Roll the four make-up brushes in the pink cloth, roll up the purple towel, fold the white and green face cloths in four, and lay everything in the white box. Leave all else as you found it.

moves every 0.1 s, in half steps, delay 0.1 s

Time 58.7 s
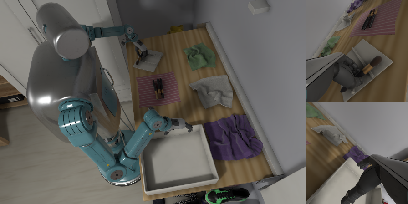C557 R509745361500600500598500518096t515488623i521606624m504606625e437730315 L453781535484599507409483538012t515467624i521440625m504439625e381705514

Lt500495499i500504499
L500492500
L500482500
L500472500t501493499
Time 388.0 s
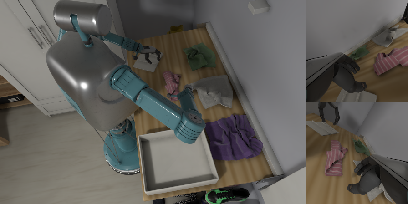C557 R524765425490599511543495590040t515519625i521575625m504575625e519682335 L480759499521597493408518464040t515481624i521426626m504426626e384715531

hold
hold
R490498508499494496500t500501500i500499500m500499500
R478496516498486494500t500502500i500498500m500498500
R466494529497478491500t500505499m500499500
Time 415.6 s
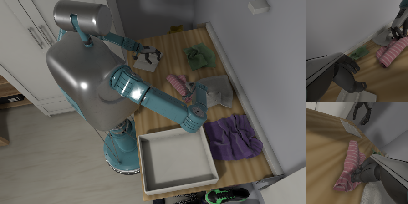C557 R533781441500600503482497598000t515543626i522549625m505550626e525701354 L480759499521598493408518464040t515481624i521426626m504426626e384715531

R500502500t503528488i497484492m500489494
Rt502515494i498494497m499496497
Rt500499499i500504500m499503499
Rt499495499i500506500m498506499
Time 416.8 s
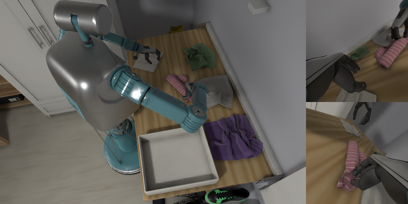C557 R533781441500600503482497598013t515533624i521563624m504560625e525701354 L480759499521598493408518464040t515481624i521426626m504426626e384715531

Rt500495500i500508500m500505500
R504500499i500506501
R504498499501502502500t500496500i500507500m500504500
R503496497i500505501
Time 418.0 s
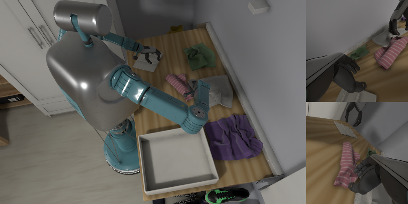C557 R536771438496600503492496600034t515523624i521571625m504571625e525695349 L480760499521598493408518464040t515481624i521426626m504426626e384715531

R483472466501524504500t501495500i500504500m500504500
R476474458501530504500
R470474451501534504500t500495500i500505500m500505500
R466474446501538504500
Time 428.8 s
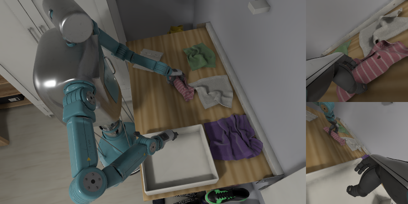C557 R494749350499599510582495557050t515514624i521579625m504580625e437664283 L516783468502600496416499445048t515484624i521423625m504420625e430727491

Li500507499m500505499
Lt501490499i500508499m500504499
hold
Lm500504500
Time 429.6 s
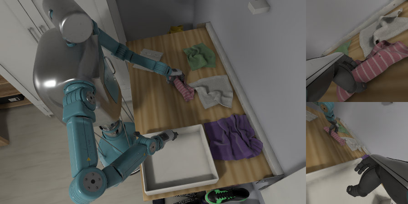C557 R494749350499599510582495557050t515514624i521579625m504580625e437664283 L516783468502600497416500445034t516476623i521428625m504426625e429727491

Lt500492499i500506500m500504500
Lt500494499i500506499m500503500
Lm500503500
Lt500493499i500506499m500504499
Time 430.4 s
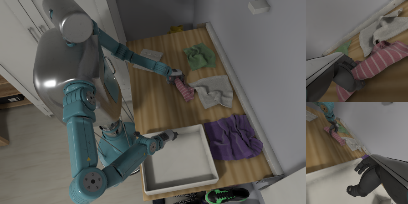C557 R494748350499599510582495557050t515514624i521579625m504580625e437664283 L516783468502600497416500445031t515475624i521430625m504428625e430727491

hold
L498500501i500506499
L498498501m500504499
L498496501501500497500i499507499
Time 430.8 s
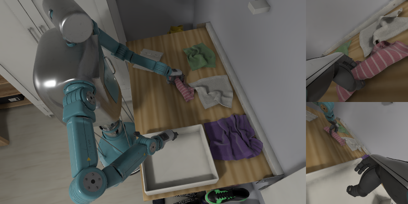C557 R494749350499599510582495557050t515514624i521579625m504580625e437664283 L516783468502600497416500445030t515475624i521430625m504429625e429727491

L499492498
L499490498502500495500t500491498
L499488498504500494500i500506499
L498486501504502494500t500493499
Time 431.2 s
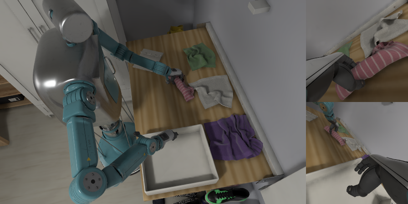C557 R494749350499599510582495557050t515514624i521579625m504580625e437664283 L515781468505600499416504445026t515473624i521433625m504431625e428727492

L498484501504502494500t501496499i500503499m500502500
L497484499504502494500i500502500e497500510
L497484499504502492500t501500500i500500501m500501500e497500510
L498482501506502492500t500502501i500498501m500500501e494500508
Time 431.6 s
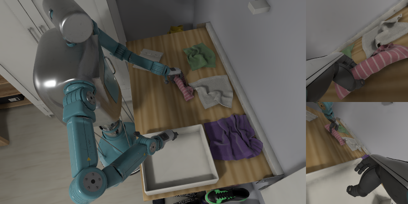C557 R494749350499599510582495557050t515514624i521579625m504580625e437664283 L515777468510599502416510447024t515472624i521433625m504432625e427727493

L496482501506502492500t500503501i500498500
L496480501505504490500
L495478504507504489500
L494476506507506489500
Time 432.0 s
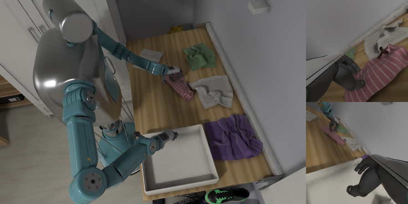C557 R494748350499599510582495557050t515514624i521579625m504580625e437664283 L515773469517598506416518450028t515475624i521432625m504432626e425728495

L492476507507506489500
L492476507508508487500
L493474509507508485500
L494474508506508487500
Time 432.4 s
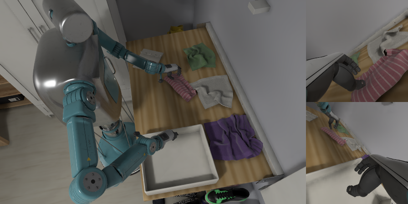C557 R494749350499599510582495557050t515514624i521579625m504580625e437664283 L513768470527596510415528455028t515475625i521431625m504432626e421728500

L494480508505506490500
L496488506504504492500
hold
hold
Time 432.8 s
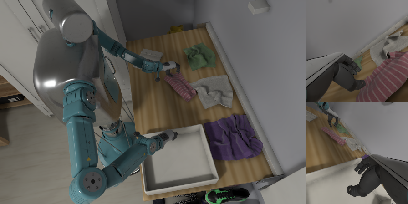C557 R494748350499599510582495557050t515514624i521579625m504580625e437664283 L513765472532594511416534459028t515475625i521431625m504432626e419728502

hold
L501500497499500503500t500502500i500498500m500497500
L505498496498498505500
L507500495496496508500t500506500i500494500m500494500
L509502495497496510500t500502500i500498500m500499500
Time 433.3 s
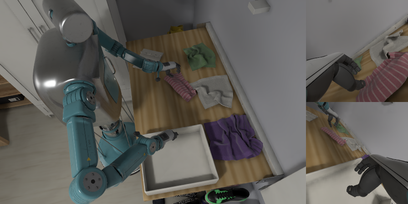C557 R494748350499599510582495557050t515514624i521579625m504580625e437664283 L513765471529595510415531457033t515477624i521429625m504428626e420727501

L509502495495496510500t500507500i500494500m500494500
L508502493495496510500t500502500i500499500m500499500
L506504494494496508500t500507500i500493500m500493500
L507506495496496508500t500502500i500499500m500499500
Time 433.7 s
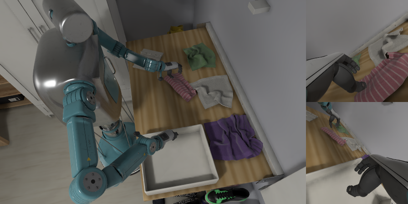C557 R494748350499599510582495557050t515514624i521579625m504580625e437664283 L515765470523597508414524454042t515481625i521425625m504425626e424727498

L507506495494494508500t500507500i500494500m500494500
L507506495494496508500t500501500i500499500m500499499e519494493
L507506495496496508500t500506500i500493500m500493499
L507508495496496508500t500501500i500498500m500499500
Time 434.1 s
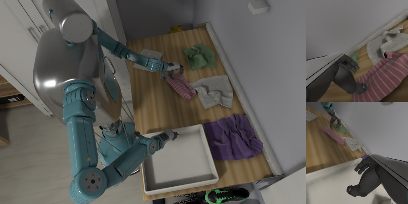C557 R494748350499599510582495557050t515514624i521579625m504580625e437664283 L516767469516598505415517450052t515487625i521420625m504420625e427726497

L505508496496496508500t500507500i500493500m500493500
L505508496496498506500t500502500i500499500m500499500
L503510497496498506500t500507500i500494500m500493500
L503510497496498506500t500502500i500498500m500498500
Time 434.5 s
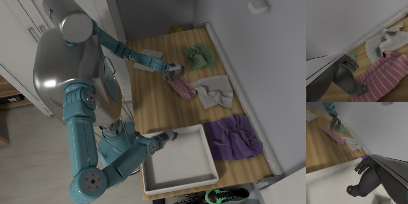C557 R494749350499599510582495557050t515514624i521579625m504580625e437664283 L517768468512599503415512448061t515491625i521415625m504415625e429726495

L503510497498498505500t500507500i500493500m500493500
L503510497498498505500t500503500i500497500m500498500
L504510499498500505500t500508500i500493500m500493500
L502510499498500505500t500503500i500497500m500497500
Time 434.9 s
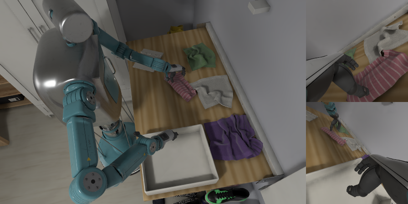C557 R494749350499599510582495557050t515514624i521579625m504580625e437664283 L517771467508600501416507447072t515496625i521410625m504410625e430726493

L502510499t500505500i500496500m500495500
L501512497499500503500i500497500m500497500
L502514499497500503500
L502516499497500503500t501502500m500498500
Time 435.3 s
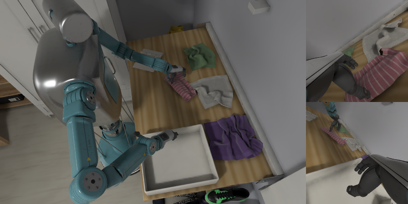C557 R494748350499599510582495557050t515514624i521579625m504580625e437664283 L518773467505600500415504447082t515502625i521404626m504405625e431726492

L500518500499500503500
L499520498499500503500i500499500
L499522498499500503500
L500522500499500503500
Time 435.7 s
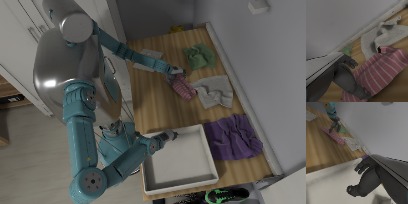C557 R494748350499599510582495557050t515514624i521579625m504580625e437664283 L518777466503600498415502447085t515504625i521403626m504403625e431726491

L500524500
L500524500498500501500
L499520498
L499512498
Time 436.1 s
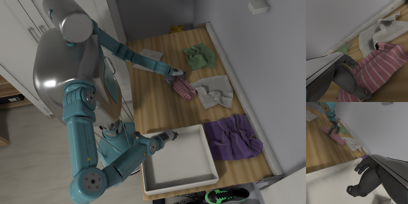C557 R494749350499599510582495557050t515514624i521579625m504580625e437664283 L518782466502600497415500447086t515504625i521403625m504403625e431726490

L500506500
hold
hold
L498502501t500498500i500502500m500501500
L498504501
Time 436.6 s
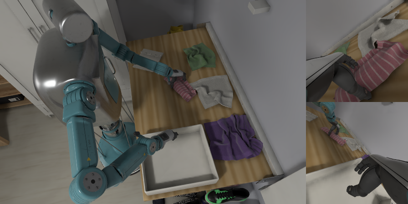C557 R494748350499599510582495557050t515514624i521579625m504580625e437664283 L517783466502600497415500447086t515504625i521403626m504403625e431726490

L497504499t500492501i500505501m500503500
L497504499t500497500i500504500m500504500
Lt499497500m500504500
L498500501t499498499i500502499m500505500
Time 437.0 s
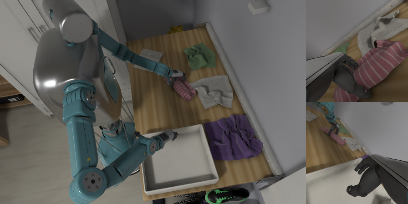C557 R494749350499599510582495557050t515514624i521579625m504580625e437664283 L517784466502600497415500447077t516499625i521408626m504406625e431727490

L498500501i500503500
Lt500497500i500504500m500505500
L500500500502500499500t500499500i500501500m500501500
Lt500492501i500504500m500502500
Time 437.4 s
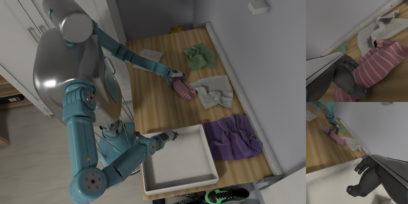C557 R494748350499599510582495557050t515514624i521579625m504580625e437664283 L517784466503600498415501447070t515497624i521412626m504412625e430727490

L497500499t501486500i500508500m500504500
Lt501483500i500511500m500505500
Lt501485499i500510500m500506500
Lt500487498i500510499m500508499
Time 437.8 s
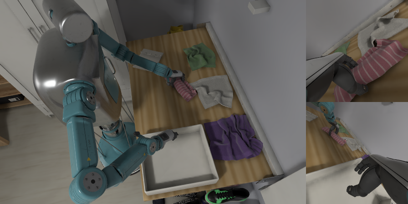C557 R494748350499599510582495557050t515514624i521579625m504580625e437664283 L516784466503600498415501447049t516482625i521420626m504416625e430727490

Li500509499m500509499
L499502498t500494499i500507499
Lt500499500
Lt500504500i500498500m500499500
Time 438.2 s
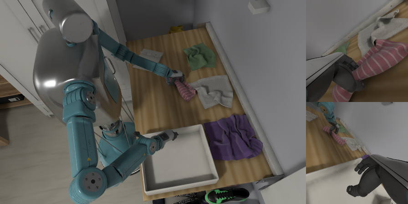C557 R494749350499599510582495557050t515514624i521579625m504580625e437664283 L516784466503600498415501447035t516476623i521427625m504424625e430727490

Lt499508501i500495501m500497501
Lt499508501i500495501
Lm500497501
L498500501i500498500
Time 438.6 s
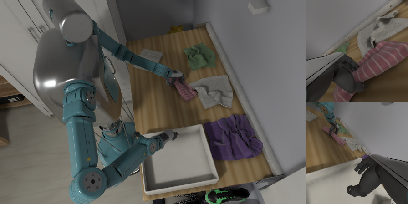C557 R494748350499599510582495557050t515514624i521579625m504580625e437664283 L516784466503600498415501447047t515484624i521422626m504421625e430727490

hold
hold
hold
Lt500497500i500502500m500501500
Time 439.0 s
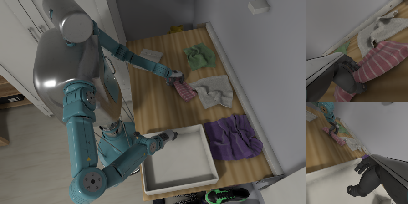C557 R494748350499599510582495557050t515514624i521579625m504580625e437664283 L516784466503600498415501447049t515485625i521421626m504420626e430727490

Lt501493499i500504499m500503499
Lt501489498i500507499m500504499
Lt501489498i500506499m500504499
Lt501487498i500508499m500505499
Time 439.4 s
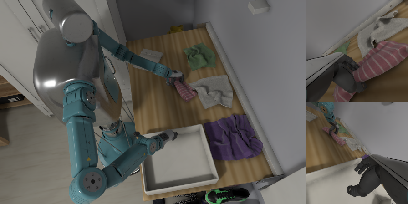C557 R494748350499599510582495557050t515514624i521579625m504580625e437664283 L516784466503600498415501447038t516478623i521426625m504423625e430727490

L499500498t500491499m500505500
Lt500491499i500508499m500505500
Lt500493499m500504500
Lt500492498i500508499m500505499
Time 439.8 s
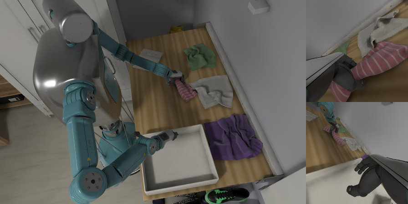C557 R494748350499599510582495557050t515514624i521579625m504580625e437664283 L516784466503600498415501447029t516472623i521429625m504427625e430727490

Lt500493498
Lt500491498
Lt501489497i499509498m500505499
hold
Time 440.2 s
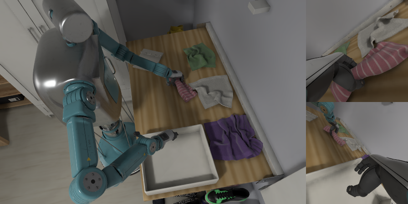C557 R494749350499599510582495557050t515514624i521579625m504580625e437664283 L516784466503600498415501447028t516472623i521430625m504429625e430727490

Li499510498
Lt501489497
hold
hold
hold
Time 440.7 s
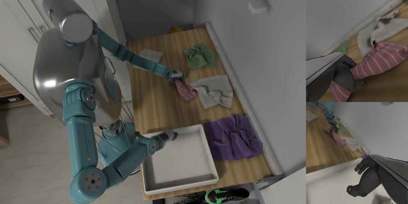C557 R494748350499599510582495557050t515514624i521579625m504580625e437664283 L516784466503600498415501447027t516472623i521430625m504429625e430727490

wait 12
L500500500
hold
L500498500501498497500
L500494500
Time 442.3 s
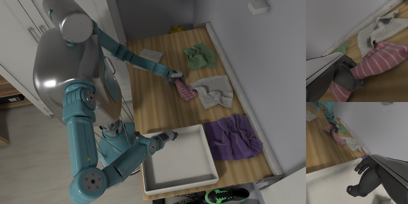C557 R494749350499599510582495557050t515514624i521579625m504580625e437664283 L516783466503600498416502447027t516472623i521430625m504429625e430727490

L500494500t501488497
L500494500t500492499i500507499
L500492500t500497500i500504500m500501500
L500492500t500499500i500503500
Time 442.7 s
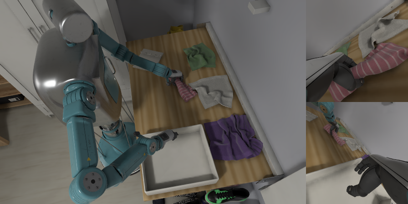C557 R494748350499599510582495557050t515514624i521579625m504580625e437664283 L516782466504600499416502446022t515469623i521433625m504431625e429727490

L500494500501500497500t500497500i500504499m500502500
L502494499
L500494500
L500492500t501495499m500502500
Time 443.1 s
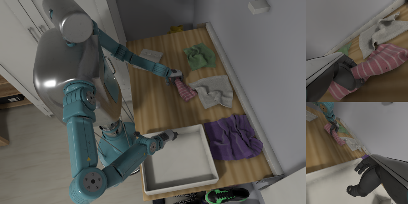C557 R494748350499599510582495557050t515514624i521579625m504580625e437664283 L516781466505600499416504446022t515470624i521434625m504433625e429727490

L500492500i500504500
L500492500501500497500i500503500
L500494500m500502500
L500496500t500494499i500504499
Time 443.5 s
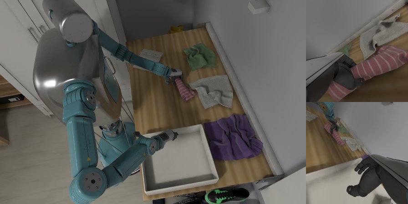C557 R494749350499599510582495557050t515514624i521579625m504580625e437664283 L516780466506600500416505446019t515469624i521435625m504434625e429727490

L500494500t501492498i500505498m500503499
L500492500t501490497i500507498m500503499
L500494500t501489497i500507498m500504499e505498507
L500496500t501488496i500508498
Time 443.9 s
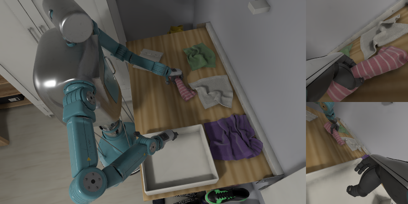C557 R494749350499599510582495557050t515514624i521579625m504580625e437664283 L516778466506600500416505446015t515467623i521437624m504436624e429727491

Lt501488496m500503499
hold
hold
hold
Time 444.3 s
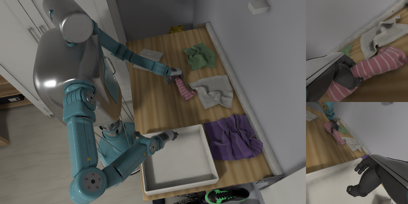C557 R494748350499599510582495557050t515514624i521579625m504580625e437664283 L516778466506600500416505446012t515465623i521438624m504438624e429727491

hold
hold
hold
hold
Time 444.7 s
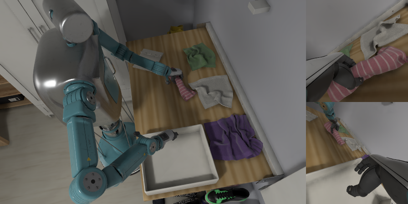C557 R494748350499599510582495557050t515514624i521579625m504580625e437664283 L516778466506600500416505446012t515465623i521438624m504438624e429727491

hold
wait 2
L500496500501500497500
L498490501501500496500
L496484501498502494500
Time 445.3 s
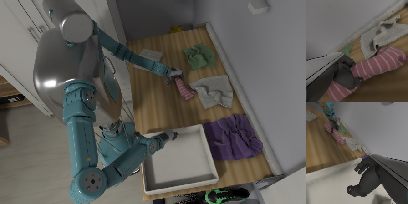C557 R494749350499599510582495557050t515514624i521579625m504580625e437664283 L516778466507600500416506446012t515465623i521438624m504438624e429727492

L497480503496502495500
L498480505496504495500
L496482506498504494500
L496484508498504494500
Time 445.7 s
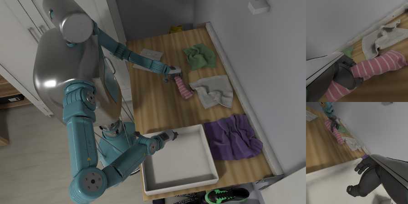C557 R494749350499599510582495557050t515514624i521579625m504580625e437664283 L515773467511599498415509448012t514465623i521438624m504438624e426727495

L496484508498504494500
L497484510498504494500
L495486510499504496500
L495488515501506496500m500501500
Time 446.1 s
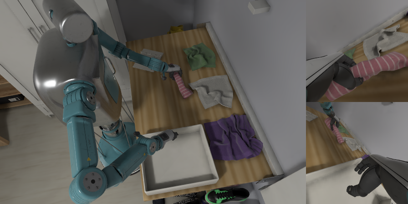C557 R494749350499599510582495557050t515514624i521579625m504580625e437664283 L515771468515599496414511450012t514465623i522438624m504438624e424727498

L494488519501506496500
L494488524499506496500t502489497
L494488525499508496500i499508498
L494490530499508496500
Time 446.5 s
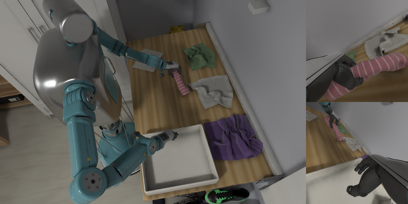C557 R494749350499599510582495557050t515514624i521579625m504580625e437664283 L513768473518598495412514455012t514465623i521438624m504439624e421726504

L491490535499508496500m500502500
L490490538501508496500e482482545
L491490539501510496500e483480547
L492492543499510498500t502488496
